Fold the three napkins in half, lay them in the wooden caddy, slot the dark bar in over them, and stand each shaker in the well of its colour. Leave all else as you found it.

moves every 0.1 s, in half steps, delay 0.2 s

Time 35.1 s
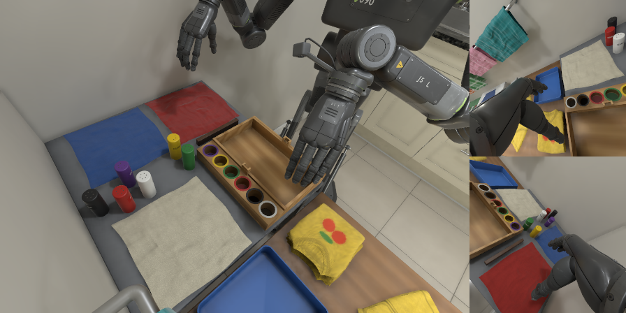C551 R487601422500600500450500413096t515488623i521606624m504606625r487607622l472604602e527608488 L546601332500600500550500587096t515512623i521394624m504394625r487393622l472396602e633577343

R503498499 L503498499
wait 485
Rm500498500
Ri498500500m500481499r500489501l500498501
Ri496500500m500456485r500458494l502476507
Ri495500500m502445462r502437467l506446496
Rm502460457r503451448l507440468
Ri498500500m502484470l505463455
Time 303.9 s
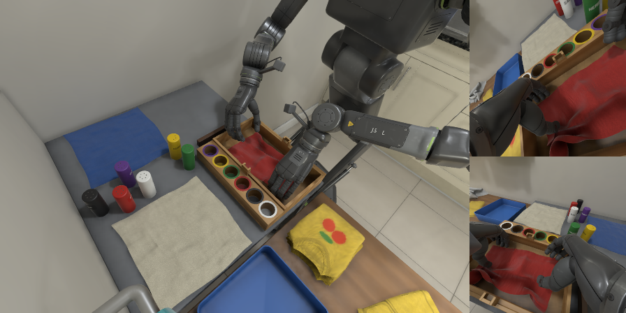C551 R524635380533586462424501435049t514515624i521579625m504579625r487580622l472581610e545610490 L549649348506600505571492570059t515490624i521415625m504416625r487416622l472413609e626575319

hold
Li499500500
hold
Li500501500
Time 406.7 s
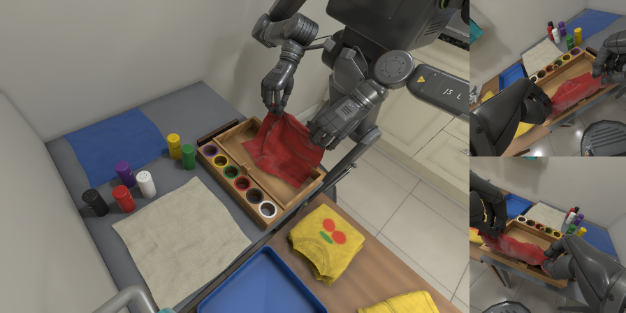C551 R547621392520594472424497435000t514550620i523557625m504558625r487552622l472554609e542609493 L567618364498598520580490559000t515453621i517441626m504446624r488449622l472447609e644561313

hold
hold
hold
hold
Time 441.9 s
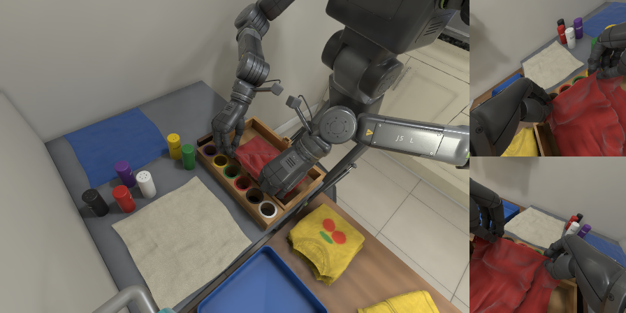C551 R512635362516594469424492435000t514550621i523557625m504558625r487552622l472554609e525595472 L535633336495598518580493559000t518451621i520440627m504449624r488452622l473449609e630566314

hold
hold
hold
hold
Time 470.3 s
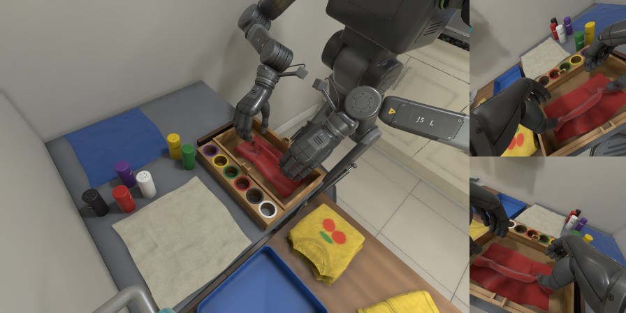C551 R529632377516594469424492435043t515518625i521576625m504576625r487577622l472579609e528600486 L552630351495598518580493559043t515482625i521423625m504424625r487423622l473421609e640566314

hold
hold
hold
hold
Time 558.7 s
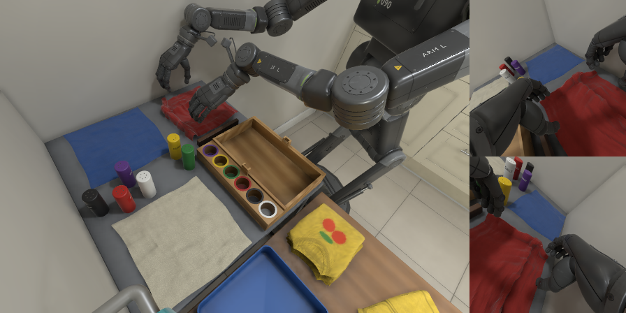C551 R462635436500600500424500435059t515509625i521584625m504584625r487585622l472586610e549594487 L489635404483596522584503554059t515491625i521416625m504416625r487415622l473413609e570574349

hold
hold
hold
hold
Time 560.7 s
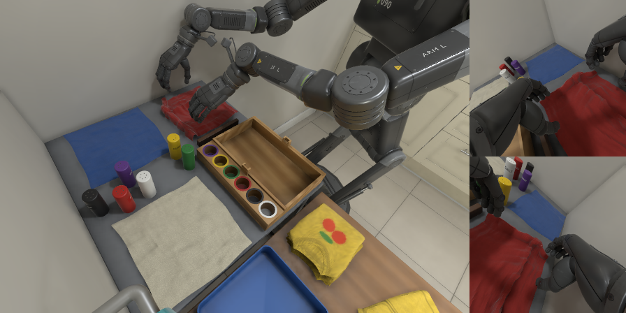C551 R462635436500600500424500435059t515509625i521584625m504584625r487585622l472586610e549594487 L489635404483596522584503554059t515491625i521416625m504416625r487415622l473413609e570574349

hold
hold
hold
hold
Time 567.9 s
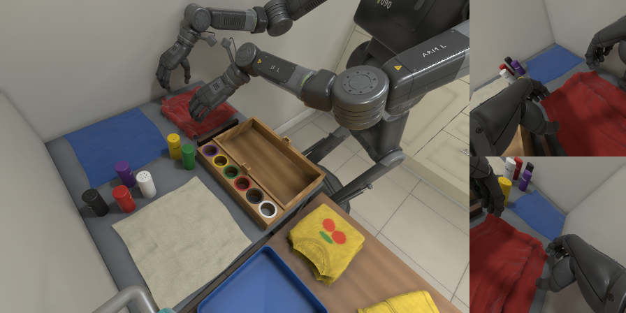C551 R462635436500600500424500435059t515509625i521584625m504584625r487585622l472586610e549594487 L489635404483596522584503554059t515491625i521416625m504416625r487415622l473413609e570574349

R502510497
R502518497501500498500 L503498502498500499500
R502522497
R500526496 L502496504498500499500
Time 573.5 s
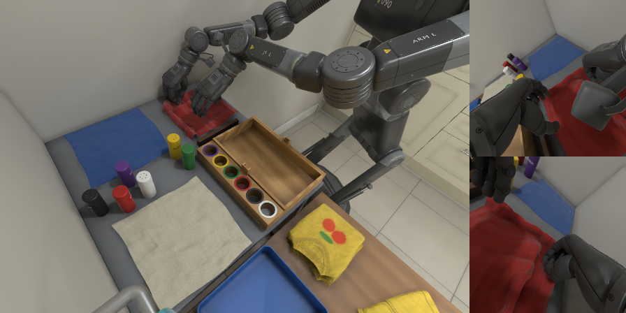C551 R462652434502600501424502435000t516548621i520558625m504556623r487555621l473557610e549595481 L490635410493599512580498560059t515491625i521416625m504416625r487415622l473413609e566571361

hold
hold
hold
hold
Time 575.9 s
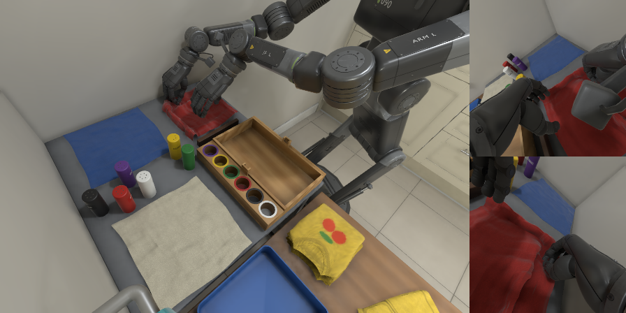C551 R462652435502600501424502435000t516548621i521558625m505556624r487554621l472556610e549595481 L490635410493599512580498560059t515491625i521416625m504416625r487415622l473413609e566571361

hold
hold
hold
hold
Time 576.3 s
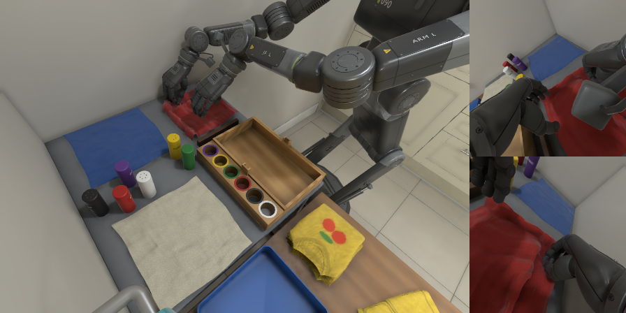C551 R462652435502600501424502435000t516548621i521558625m505556624r487554621l472556610e549595481 L490635410493599512580498560059t515491625i521416625m504416625r487415622l473413609e566571361

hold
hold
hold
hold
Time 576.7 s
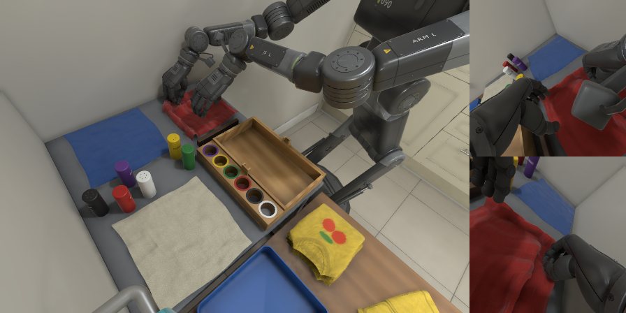C551 R462652435502600501424502435000t516548621i521558625m505556624r487554621l472556610e549595481 L490635410493599512580498560059t515491625i521416625m504416625r487415622l473413609e566571361

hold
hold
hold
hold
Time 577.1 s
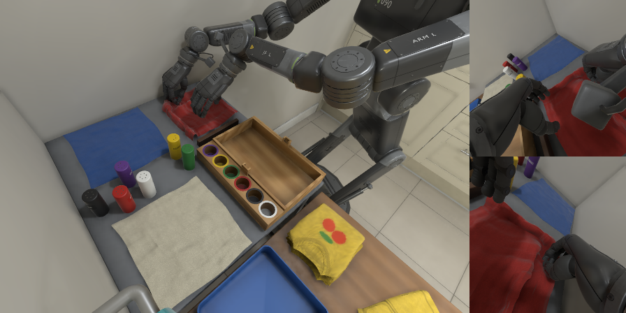C551 R462652435502600501424502435000t516548621i521558625m505556624r487554621l472556610e549595481 L490635410493599512580498560059t515491625i521416625m504416625r487415622l473413609e566571361

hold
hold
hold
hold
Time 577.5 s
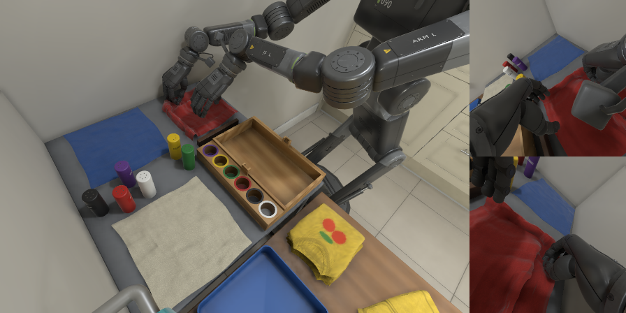C551 R462652435502600501424502435000t516548621i521558625m505556624r487554621l472556610e549595481 L490635410493599512580498560059t515491625i521416625m504416625r487415622l473413609e566571361

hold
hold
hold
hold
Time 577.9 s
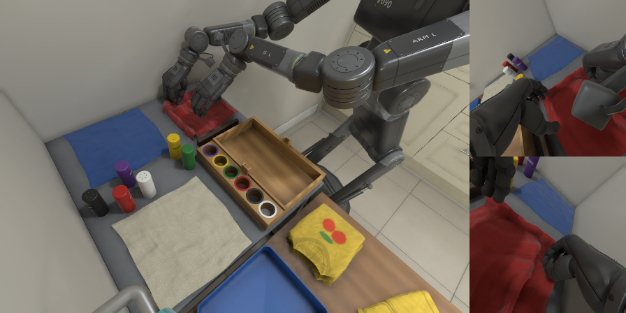C551 R462652435502600501424502435000t516548621i521558625m505556624r487554621l472556610e549595481 L490635410493599512580498560059t515491625i521416625m504416625r487415622l473413609e566571361

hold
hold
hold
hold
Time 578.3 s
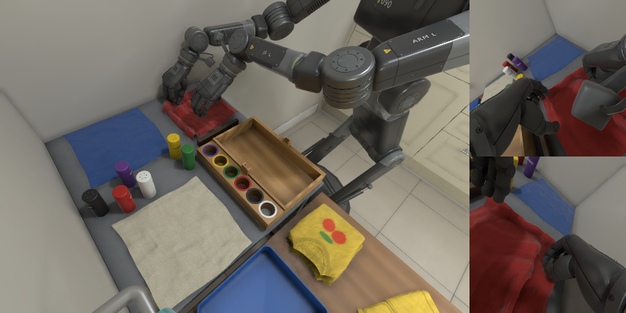C551 R462652435502600501424502435000t516548621i521558625m505556624r487554621l472556610e549595481 L490635410493599512580498560059t515491625i521416625m504416625r487415622l473413609e566571361

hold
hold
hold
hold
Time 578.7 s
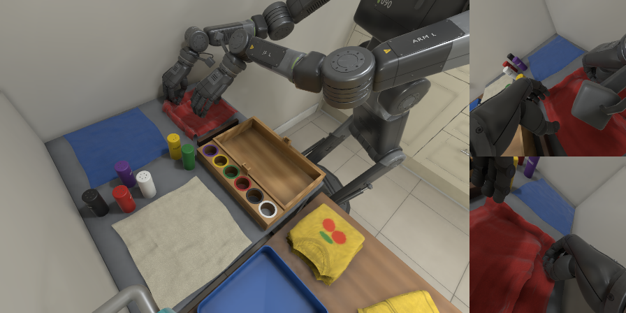C551 R462652435502600501424502435000t516548621i521558625m505556624r487554621l472556610e549595481 L490635410493599512580498560059t515491625i521416625m504416625r487415622l473413609e566571361

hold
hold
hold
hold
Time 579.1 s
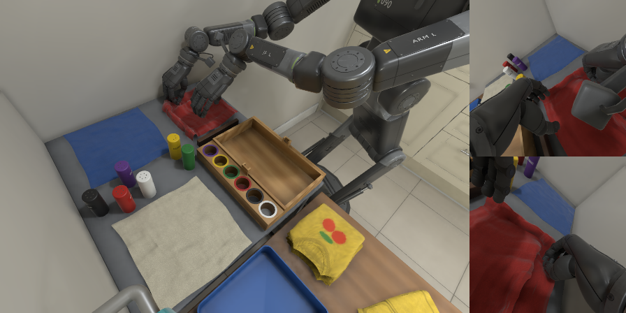C551 R462652435502600501424502435000t516548621i521558625m505556624r487554621l472556610e549595481 L490635410493599512580498560059t515491625i521416625m504416625r487415622l473413609e566571361

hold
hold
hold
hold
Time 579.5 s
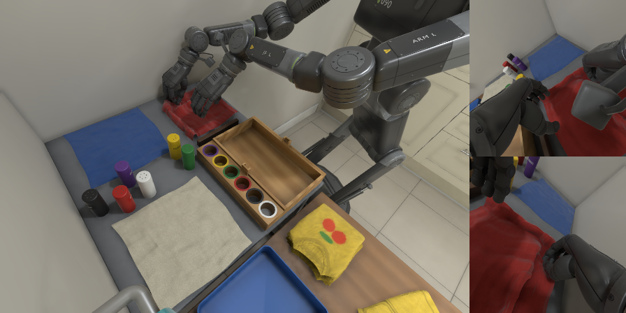C551 R462652435502600501424502435000t516548621i521558625m505556624r487554621l472556610e549595481 L490635410493599512580498560059t515491625i521416625m504416625r487415622l473413609e566571361

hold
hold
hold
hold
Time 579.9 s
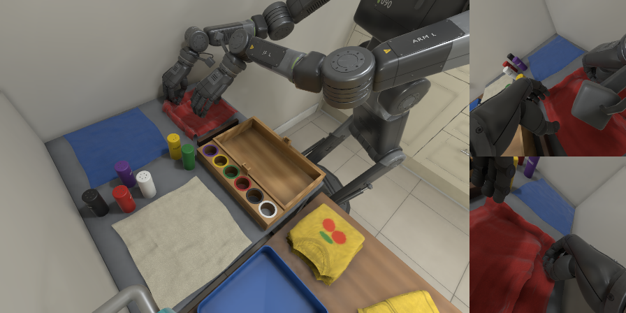C551 R462652435502600501424502435000t516548621i521558625m505556624r487554621l472556610e549595481 L490635410493599512580498560059t515491625i521416625m504416625r487415622l473413609e566571361

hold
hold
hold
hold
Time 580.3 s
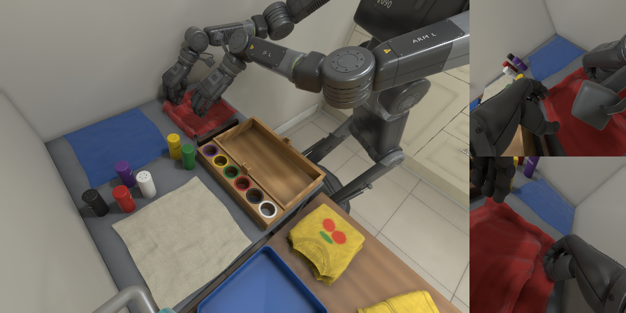C551 R462652435502600501424502435000t516548621i521558625m505556624r487554621l472556610e549595481 L490635410493599512580498560059t515491625i521416625m504416625r487415622l473413609e566571361

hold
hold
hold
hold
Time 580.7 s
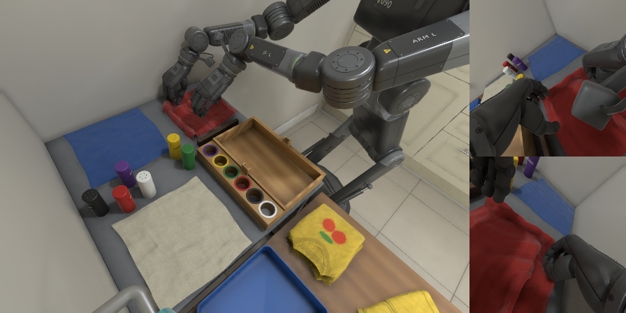C551 R462652435502600501424502435000t516548621i521558625m505556624r487554621l472556610e549595481 L490635410493599512580498560059t515491625i521416625m504416625r487415622l473413609e566571361

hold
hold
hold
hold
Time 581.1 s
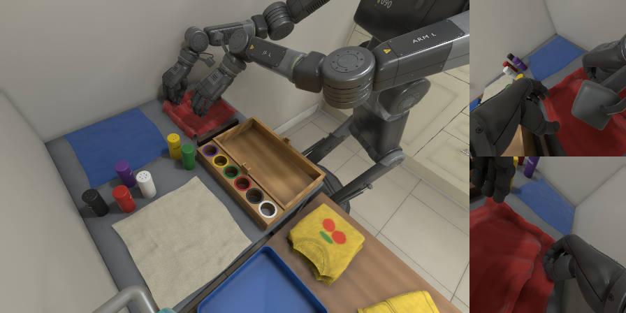C551 R462652435502600501424502435000t516548621i521558625m505556624r487554621l472556610e549595481 L490635410493599512580498560059t515491625i521416625m504416625r487415622l473413609e566571361

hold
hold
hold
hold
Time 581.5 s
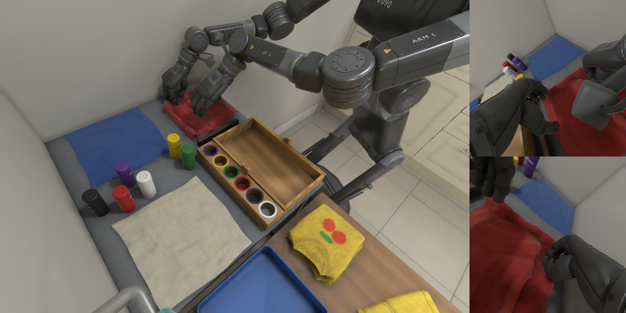C551 R462652435502600501424502435000t516548621i521558625m505556624r487554621l472556610e549595481 L490635410493599512580498560059t515491625i521416625m504416625r487415622l473413609e566571361

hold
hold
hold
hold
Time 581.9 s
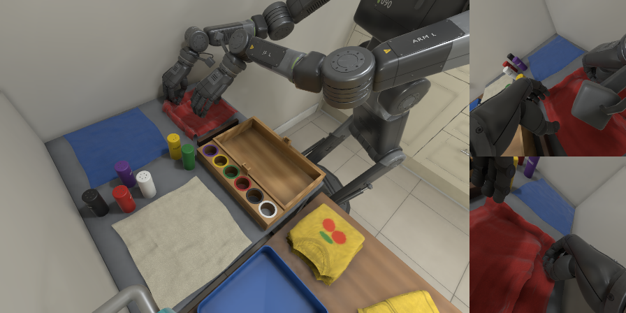C551 R462652435502600501424502435000t516548621i521558625m505556624r487554621l472556610e549595481 L490635410493599512580498560059t515491625i521416625m504416625r487415622l473413609e566571361

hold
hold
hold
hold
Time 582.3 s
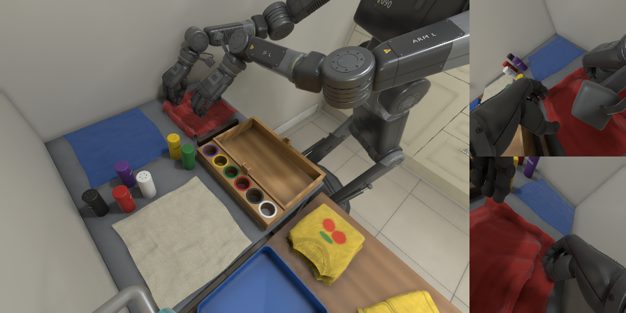C551 R462652435502600501424502435000t516548621i521558625m505556624r487554621l472556610e549595481 L490635410493599512580498560059t515491625i521416625m504416625r487415622l473413609e566571361

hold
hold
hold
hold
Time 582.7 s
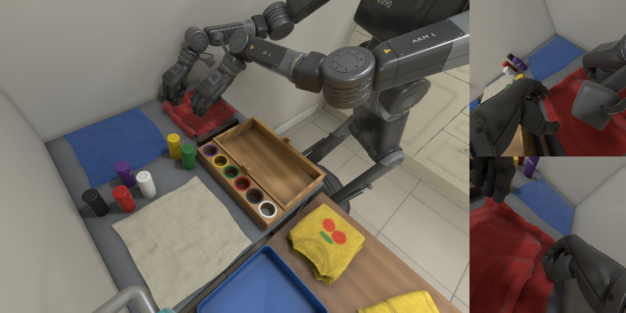C551 R462652435502600501424502435000t516548621i521558625m505556624r487554621l472556610e549595481 L490635410493599512580498560059t515491625i521416625m504416625r487415622l473413609e566571361

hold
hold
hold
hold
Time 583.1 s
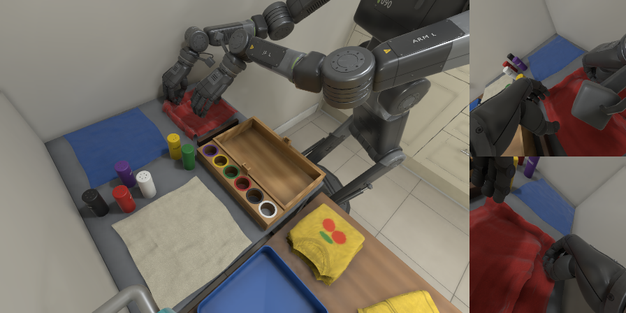C551 R462652435502600501424502435000t516548621i521558625m505556624r487554621l472556610e549595481 L490635410493599512580498560059t515491625i521416625m504416625r487415622l473413609e566571361

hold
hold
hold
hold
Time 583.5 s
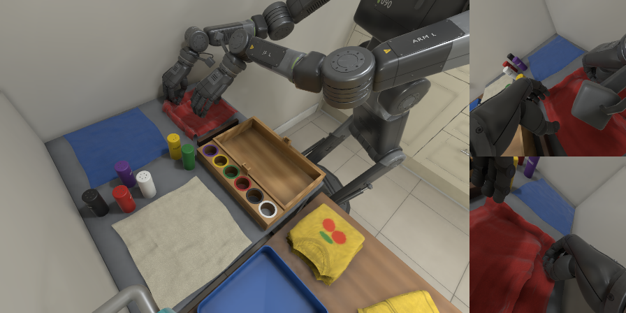C551 R462652435502600501424502435000t516548621i521558625m505556624r487554621l472556610e549595481 L490635410493599512580498560059t515491625i521416625m504416625r487415622l473413609e566571361

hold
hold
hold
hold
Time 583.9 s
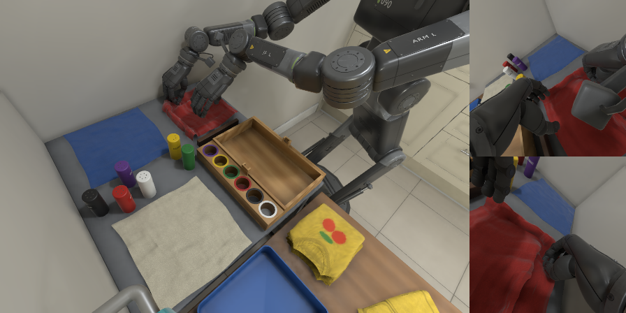C551 R462652435502600501424502435000t516548621i521558625m505556624r487554621l472556610e549595481 L490635410493599512580498560059t515491625i521416625m504416625r487415622l473413609e566571361

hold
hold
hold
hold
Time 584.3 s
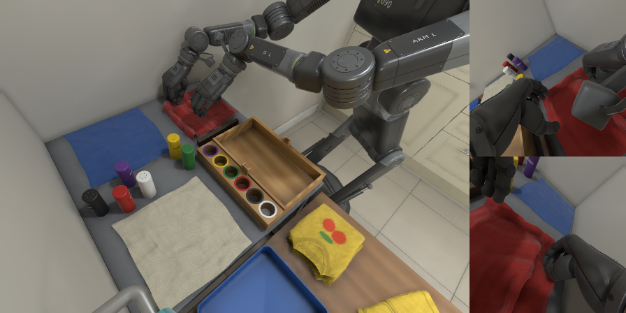C551 R462652435502600501424502435000t516548621i521558625m505556624r487554621l472556610e549595481 L490635410493599512580498560059t515491625i521416625m504416625r487415622l473413609e566571361

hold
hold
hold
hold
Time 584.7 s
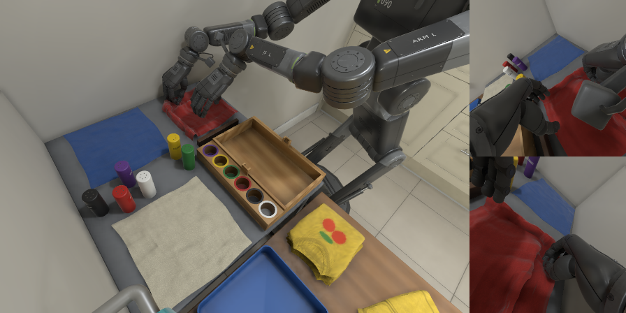C551 R462652435502600501424502435000t516548621i521558625m505556624r487554621l472556610e549595481 L490635410493599512580498560059t515491625i521416625m504416625r487415622l473413609e566571361

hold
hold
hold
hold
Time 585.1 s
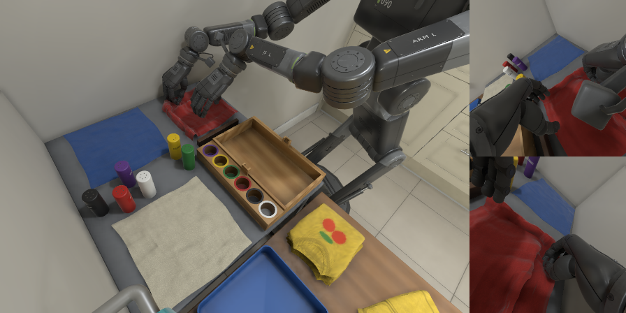C551 R462652435502600501424502435000t516548621i521558625m505556624r487554621l472556610e549595481 L490635410493599512580498560059t515491625i521416625m504416625r487415622l473413609e566571361

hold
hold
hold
R503494499
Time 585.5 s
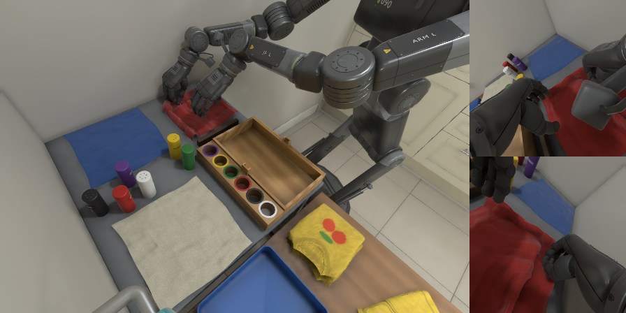C551 R462652435502600501424502435000t516548621i521558625m505556624r487554621l472556610e549595481 L490635410493599512580498560059t515491625i521416625m504416625r487415622l473413609e566571361

R503488499t503519490i499484494m500496498
R502484501499500502500t502512494i499488496m500497499r500501500l500501500
R503484499t500498501i500496499m500501501r500504500l500504500
R503486499t499488503i501501500m500503502r500506500l500506500
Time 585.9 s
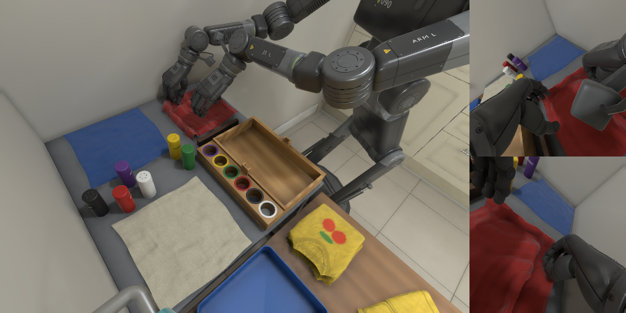C551 R462652435502600501424502435000t516548621i520558625m504556623r487554621l472556610e549595482 L490635410493599512580498560059t515491625i521416625m504416625r487415622l473413609e566571361

Rt500486503i501502500m500504501r500505500
R501492498499500502500t500484503i500505501m500505501r500505500l500505500
Rt500493501i500502500m500503500r500502500l500502500
R503494499t500495500i500504500m500505500r500505500l500505500
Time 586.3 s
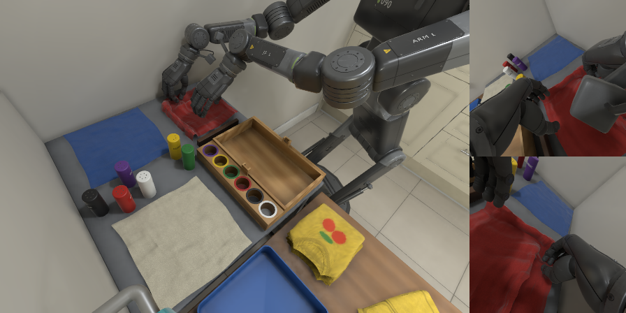C551 R462650435501600500424501435008t515536624i521559625m504559625r487560621l472562610e550595482 L490635410493599512580498560059t515491625i521416625m504416625r487415622l473413609e566571361

R503494502499500502500t500499500i500502500m500502500r500502500l500502500
Rt500495500i500506500m500505500r500506500l500506500
Rt500498500i500503500m500502500r500503500l500502499
R503496499t500494500i500506500m500506500r500506500l500506499
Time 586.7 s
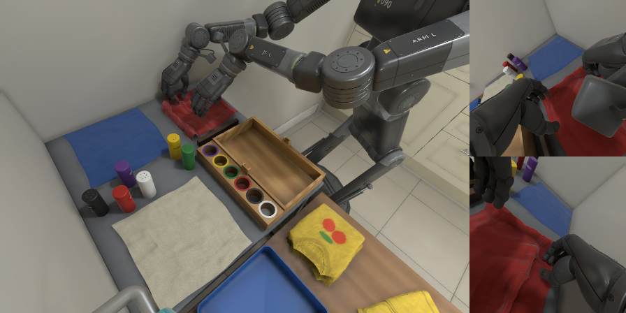C551 R462649435500600499424500435019t515530624i521564625m504564625r487564621l472566610e550595483 L490635410493599512580498560059t515491625i521416625m504416625r487415622l473413609e566571361

R503496499499500502500t500498500i500502500m500502500r500502500l500502500
Rt500494500i500506500m500506500r500506500l500506500
Rt500498500i500502500m500502500r500502500l500502500
R503496499t500493500i500506500m500507500r500506500l500506500
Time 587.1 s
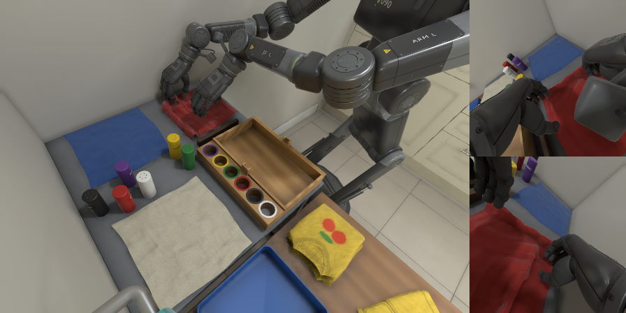C551 R462649435499600499424499435028t515525624i521569625m504569625r487569621l472571609e550595483 L490635410493599512580498560059t515491625i521416625m504416625r487415622l473413609e566571361

hold
hold
hold
hold
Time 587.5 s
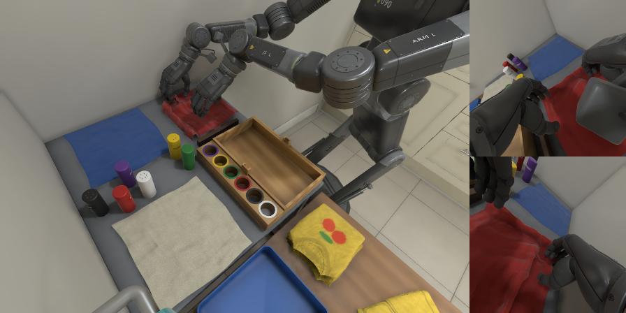C551 R462649435499600499424499435042t515518624i521575625m504576625r487575622l472577609e551596484 L490635410493599512580498560059t515491625i521416625m504416625r487415622l473413609e566571361

Rt500498500i500502500m500502500r500502500l500503500
R503498499t500497500i500503500m500503500r500503500
R503500499t500498500m500502500
R504502500t500496500i500504500m500504500r500504500l500504500
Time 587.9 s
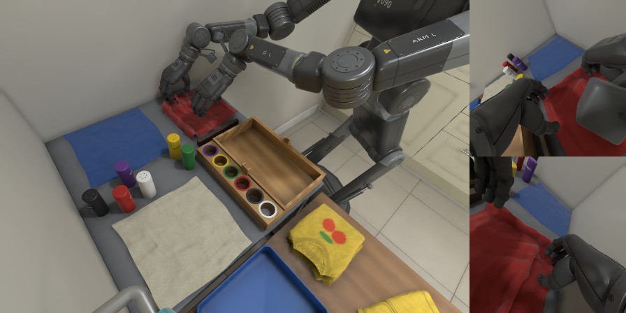C551 R462649435499600499424499435045t515517624i521576625m504577625r487577621l472579609e551596484 L490635410493599512580498560059t515491625i521416625m504416625r487415622l473413609e566571361

R503502499t500498500i500502500m500502500r500502500l500502500
R503504499t500494500i500505500m500505500r500506500l501503500
R503504499l501503500
Rl500503500
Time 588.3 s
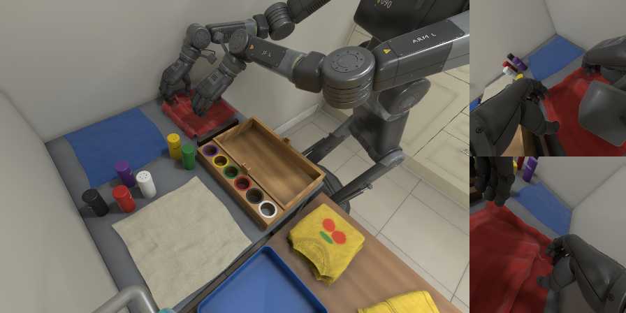C551 R462650435499600499424499435052t515513624i521580625m504581625r487581621l472583609e551596484 L490635410493599512580498560059t515491625i521416625m504416625r487415622l473413609e566571361

Rl500502500
hold
hold
hold
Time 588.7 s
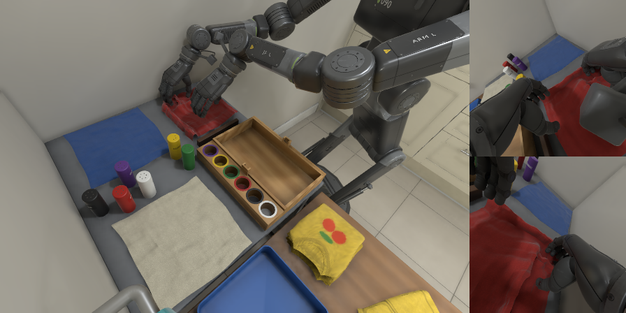C551 R462651435499600499424499435059t514509624i521584625m504584625r487585621l472587609e551596484 L490635410493599512580498560059t515491625i521416625m504416625r487415622l473413609e566571361

hold
hold
hold
hold
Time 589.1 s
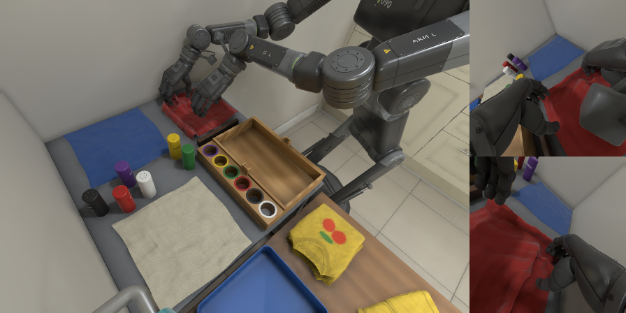C551 R462651435499600499424499435060t515509624i521584625m504584625r487585621l472587609e551596484 L490635410493599512580498560059t515491625i521416625m504416625r487415622l473413609e566571361

hold
hold
hold
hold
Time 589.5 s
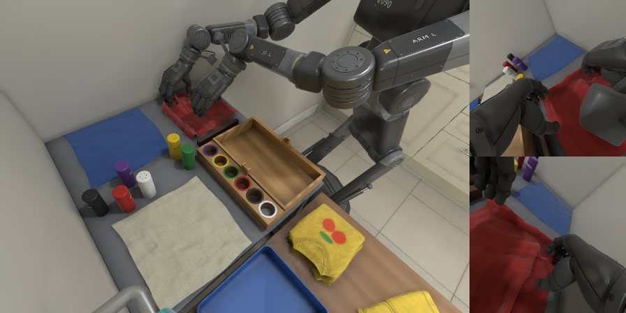C551 R462651435499600499424499435060t515509624i521584625m504584625r487585621l472587609e551596484 L490635410493599512580498560059t515491625i521416625m504416625r487415622l473413609e566571361

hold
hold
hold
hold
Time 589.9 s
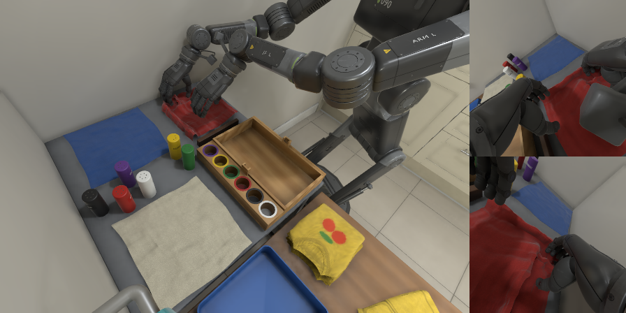C551 R462651435499600499424499435060t515509624i521584625m504584625r487585621l472587609e551596484 L490635410493599512580498560059t515491625i521416625m504416625r487415622l473413609e566571361

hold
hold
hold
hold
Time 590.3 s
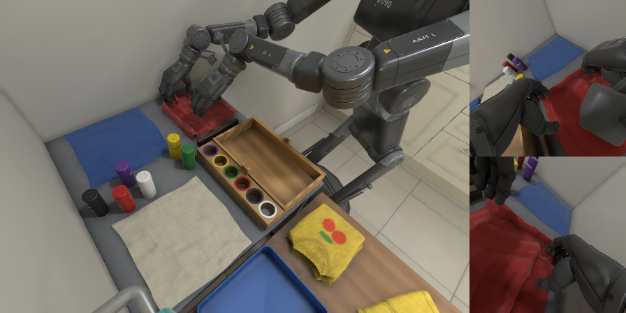C551 R462651435499600499424499435060t515509624i521584625m504584625r487585621l472587609e551596484 L490635410493599512580498560059t515491625i521416625m504416625r487415622l473413609e566571361

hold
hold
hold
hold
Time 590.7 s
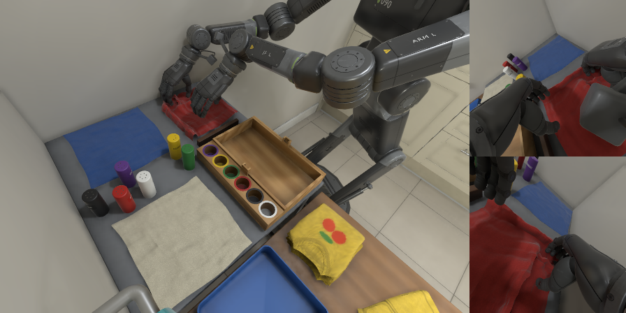C551 R462651435499600499424499435060t515509624i521584625m504584625r487585621l472587609e551596484 L490635410493599512580498560059t515491625i521416625m504416625r487415622l473413609e566571361

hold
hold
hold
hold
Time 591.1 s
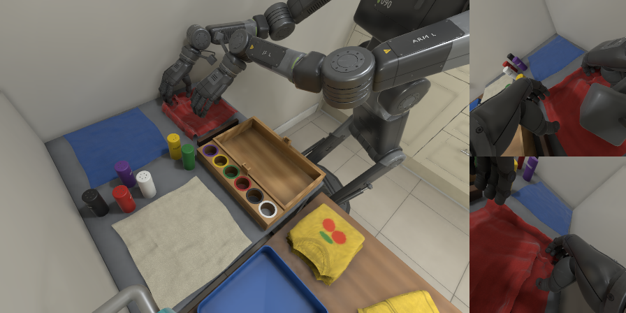C551 R462651435499600499424499435060t515509624i521584625m504584625r487585621l472587609e551596484 L490635410493599512580498560059t515491625i521416625m504416625r487415622l473413609e566571361

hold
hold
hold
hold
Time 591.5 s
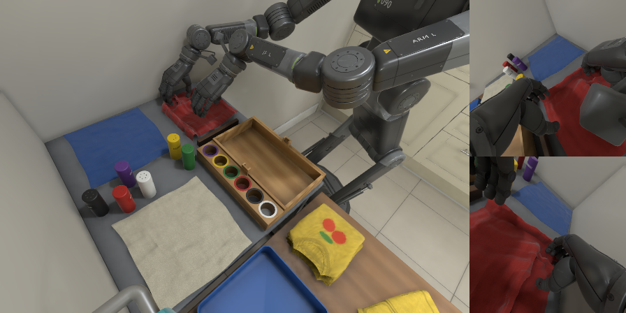C551 R462651435499600499424499435060t515509624i521584625m504584625r487585621l472587609e551596484 L490635410493599512580498560059t515491625i521416625m504416625r487415622l473413609e566571361

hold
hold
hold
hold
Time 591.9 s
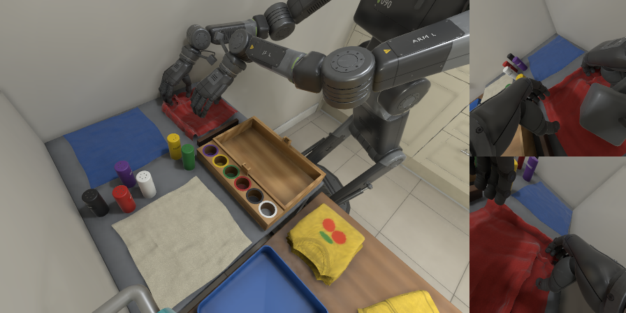C551 R462651435499600499424499435060t515509624i521584625m504584625r487585621l472587609e551596484 L490635410493599512580498560059t515491625i521416625m504416625r487415622l473413609e566571361

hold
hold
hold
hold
